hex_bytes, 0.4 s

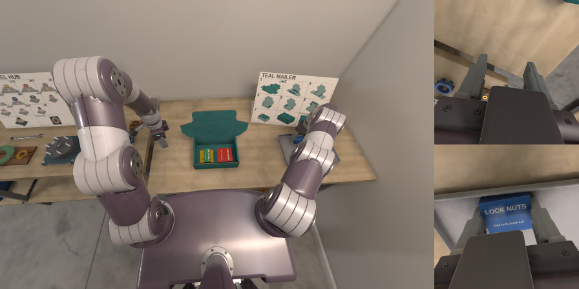R 488 806 513, 0 100 0, 99 0 15, 65. L -257 649 401, 0 100 -1, 37 -1 -93, 56. Base. Camera 1680, 0 87 50, 100 0 0

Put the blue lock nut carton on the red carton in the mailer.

7AF6C15CD7F37FE6B5557800800800800800800670800800800
